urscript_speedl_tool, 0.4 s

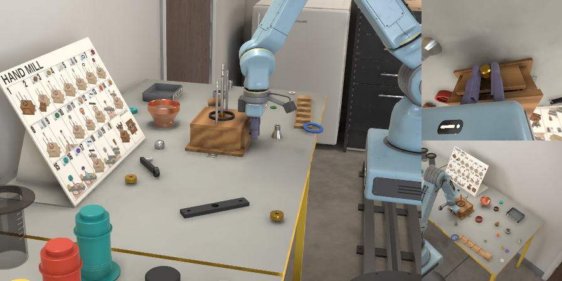R 122 513 1440, 2 100 1, -25 1 -97, 19. Base. Camera 1312, 1 35 94, 100 -2 0

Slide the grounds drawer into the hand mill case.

speedl(in_tool([0.005, -0.001, 0.000, 0.00, 0.02, 0.00]), a=5)
rq_move(152)
set_base([0.000, 0.000, 0.000])
